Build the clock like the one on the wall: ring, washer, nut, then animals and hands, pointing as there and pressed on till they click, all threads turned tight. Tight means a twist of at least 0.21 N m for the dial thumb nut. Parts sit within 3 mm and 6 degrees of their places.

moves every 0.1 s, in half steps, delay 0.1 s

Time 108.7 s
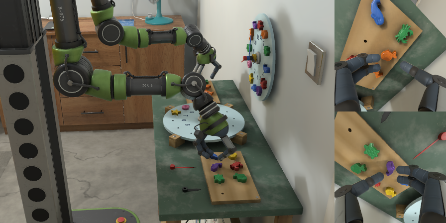C526 R534669510506600495421507561024t500479630i512520631m488520631e431603520 L543669669506600504585493552038t500528629i512473630m488473630e442602635

R500530496t500502499i500499499m500499499 L498530498
R498530498t500504498i500497499m500497499 L498530498500502498500
R498526500t500501500i500499500m500499500 L498524500
R498518500t500503499i500497500m500497500 L498518500
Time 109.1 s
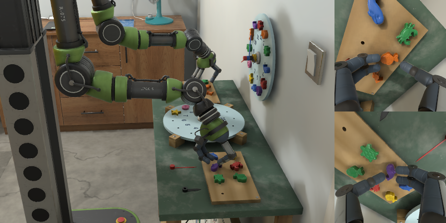C526 R534674510506600496421507561018t500483628i512518630m488518630e432603520 L543674669506600504586493551038t500528629i512473630m488473630e443601635

R498510500t500498502i500500501m500500501
hold
hold
hold
Rt500504500i500496500m500496500 Lt500496500i500504500m500504500
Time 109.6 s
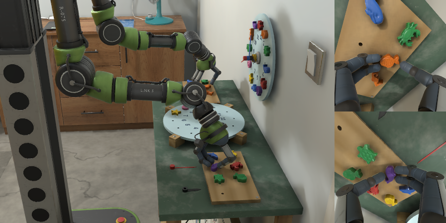C526 R534676510506600495421507561019t500481630i512517630m488517630e432603520 L543676669506600504586493551038t500528629i512473630m488473630e443601635

Rt500505500i500495500m500495500 Lt500495500i500505500m500505500
Rt500505500i500495500m500495500 Lt500495500i500505500m500505500
Rt500505500i500495500m500495500 Lt500495500i500505500m500505500
Rt500505500i500495500m500501500 Lt500495500i500505500m500500501
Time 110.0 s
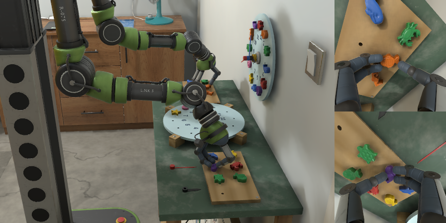C526 R534676510506600495421507561009t500487630i512513631m488513631e432603520 L543676669506600504586493551027t500522629i512478630m488477631e443601635

Rt500505500i500500499 Lt500498500i500505500m500499500
Rt500502498i500498498m500497498 Lt500499499i500501500m500501499
Rt500504496i500494496m500494497 Lt500496498i500502499m500504499
Rt500507495i500491496m500492497 Lt500493496i500504497m500507497
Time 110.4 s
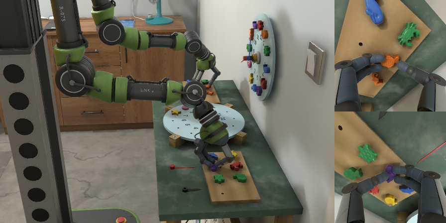C526 R534676510506600495421507561009t500488630i512513631m488513631e432603520 L543676669506600504586493551026t500522630i512480631m488477631e443601635

Rt500508495i500492496m500492497 Lt500492496i500505497
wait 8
L498500500500498500500
L498500500500486500500
R498498498 L498500500500472500500
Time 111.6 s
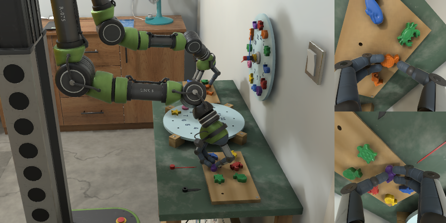C526 R534676510506600496421507561008t500488629i512513631m488513631e432603520 L543676669506600503585493552026t500522630i512480631m488477631e443601635

L500500500500462500500
R498494498 L500500500500458500500t500491495i500506497m500508497
R498484498 L500500500500458500500
R500472502500498500500 L498500502500458500500i500507497
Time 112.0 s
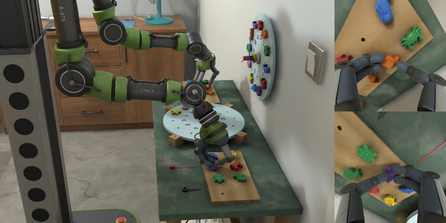C526 R534675510506600496421507561008t500488630i512513631m488513631e432603520 L543676669506600504574493566026t500521629i512480631m488476631e445601635

R503458518500494500500 L498500500500458500500t500491496
R507454541500488500500 L498498500500456500500
R515454571500482500500 L500498500502456500500
R524460596500476500500 L500500502502458500500
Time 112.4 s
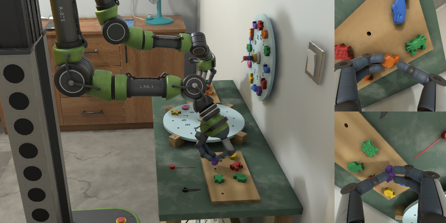C526 R535670512506600496419507558008t500487630i512513631m488513631e432603520 L543676669504600505555493583026t500522629i512480631m488476631e448600635

R527468614500470500500 L500500502500458500500
R530474622500468500500 L498500502500458500500
R530480628502466500500 L498500502500458502500
R530484628502466500500 L498500502500458502500
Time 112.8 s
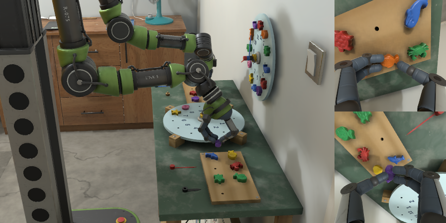C526 R539664530506600496411508545008t500487630i512513631m488513631e436603521 L543676669503600507532493594026t500522629i512480631m488476631e453599635

R530488630502466500500 L498500502500458500500
R530490630502466500500 L498500502500458500500
R530492630502466500500 L498500502500458500500
R530494628502466500500 L498500502500458500500
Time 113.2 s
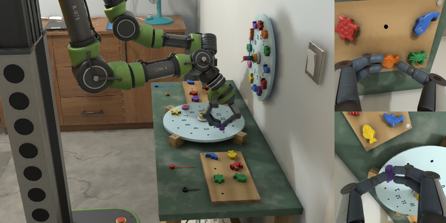C526 R545662553507600498404507526008t500487630i512513631m488513631e444602525 L542676669501600507508493599026t500521629i512480631m488476631e458597635

R528496626502468500500 L498500502500458500500
R528498624500468500500 L498500502500458500500
R527500616500470500500 L498500502500458502500
R523502606500472500500 L498500502500460502500
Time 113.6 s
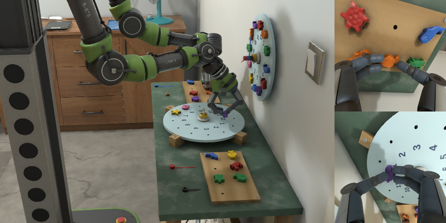C526 R550661575507600499400507506008t500487630i512513631m488513631e454600533 L542676669499600507483493598026t500521629i512480631m488476631e464594636

R520504588502478498500 L498500502500470500500
R515506571502482498500
R511510551502486500500
R506512532
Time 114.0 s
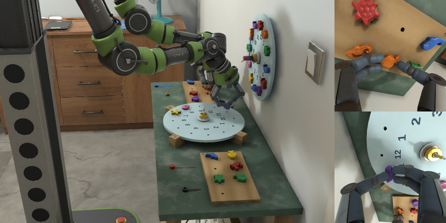C526 R554662591507600500401507491008t500487630i512513631m488513631e462596541 L542676669498600507464493593026t500521629i512480631m488476631e469592637

R501510516
R500504506
hold
Ri500492495m500493497
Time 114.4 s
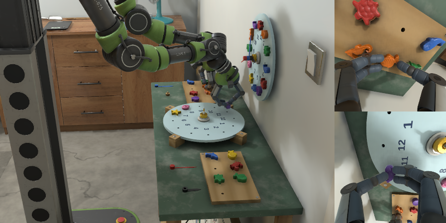C526 R555664596507600501401507488008t500487630i512513631m488513631e464594544 L542676669498600507464493593026t500521629i512480631m488476631e469592637

hold
hold
R498508502500502498500 Lt500496498i500504498m500504499
R500516504500506498500 Lt500501500i500501500m500501500
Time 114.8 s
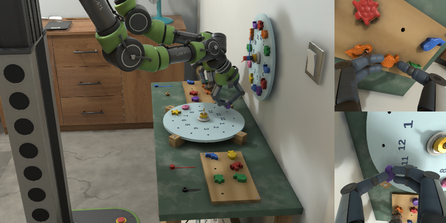C526 R555664596507600501401507488008t500487630i512513631m488513631e464594544 L542676669498600507464493593026t500521629i512480631m488476631e469592637

R500518504 L498498502t500502500i500498500m500498500
R500514502500504500500 L498496502t500503500i500497500m500497500
R498510500 L498484502498502500500t500504500i500496500m500496500
R498508498 L498472500498506500500t500504500i500496500m500496500
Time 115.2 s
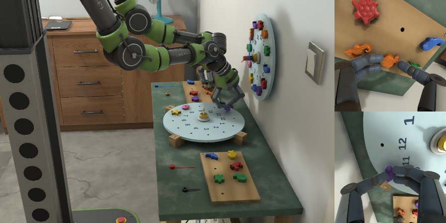C526 R555667597507600500401507491008t500487630i512513631m488513631e465594545 L542676670498600507464493593030t500523629i512478631m488475631e469592637

R498508498 L498466498500514500500t500504500i500496500m500499500
R498506498 L498470496500522500500
R498504498 L498480494500532500500
L498484496500540500500
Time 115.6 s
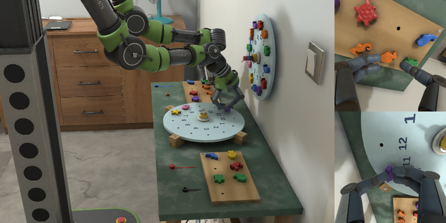C526 R555668597507600500401507491008t500487630i512512631m488513631e466593545 L542671670498600507470493595038t500528629i512474631m488472631e466593637

L498488496500544500500
L498490498500544500500
L498492496500544500500
L500494496502544500500
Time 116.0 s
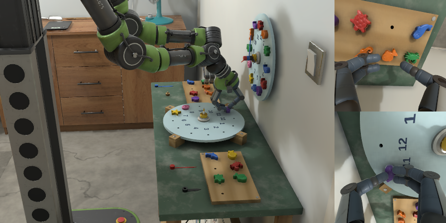C526 R555669596507600500401507491008t500487630i512513631m488513631e466593545 L542669669499600507494493600038t500528629i512473631m488472631e460596635

L500494496502544498500
L500496496500542498500
L498496498500540500500
L498498498500536500500
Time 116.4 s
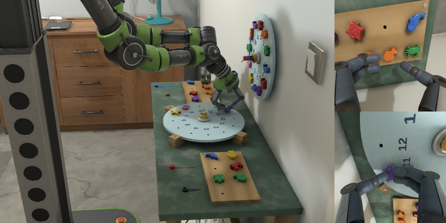C526 R555669596507600500401507491008t500487630i512513631m488513631e466593545 L543668669501600507520493598038t500528629i512473631m488472631e454598635

L498498498500530500500
L498498496500524498500
L498500498500518498500
L498504498500512500500
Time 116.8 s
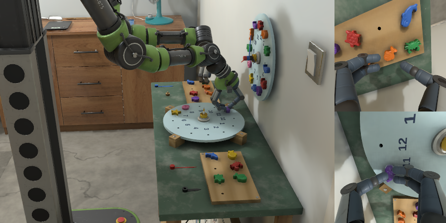C526 R555669596507600500401507491008t500487630i512513631m488513631e466593545 L543668668503600506539493592038t500528629i512473631m488472631e450600635

hold
L498502498500502500500
hold
hold
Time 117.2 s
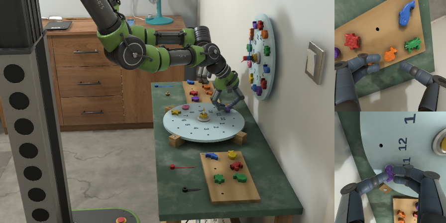C526 R555669596507600500401507491008t500487630i512513631m488513631e466593545 L543669668503600506544493590038t500528629i512473631m488472631e449600634

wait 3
L498498498
hold
hold
R500504500 Lt500499500i500501500m500501500
R500512500 Lt500497499i500502499m500503499
R498520500 Lt500497500i500503500m500504500
